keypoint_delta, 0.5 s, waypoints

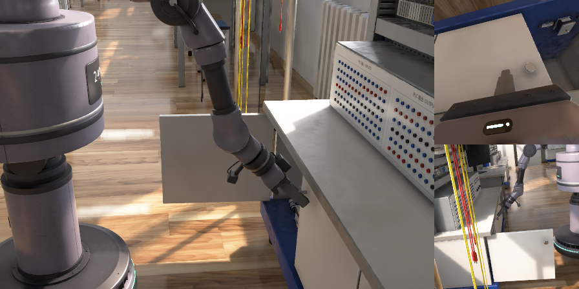R 218 584 992, 70 71 9, -13 0 99, 0. Camera 1046, 0 40 92, 100 -1 0

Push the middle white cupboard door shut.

R517500504500499492499499502
